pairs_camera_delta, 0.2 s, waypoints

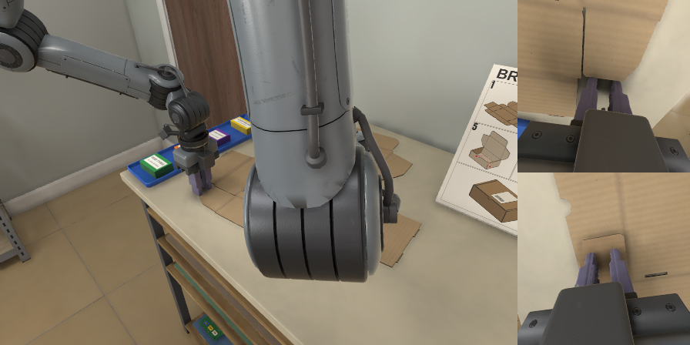R 71 116 770, -12 71 69, 64 -48 60, 20. L -140 36 932, 4 80 60, -67 47 -58, 20. Base. Camera 560, -8 -82 -57

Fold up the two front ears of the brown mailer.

R: position x=+1 y=+8 z=+4 rotation rx=+0.0 ry=+0.0 rz=+0.1 grip=-1 | L: position x=+3 y=+2 z=-2 rotation rx=-0.3 ry=+0.7 rz=+0.1 | base forward=+0 left=+0 turn_left=+0.0
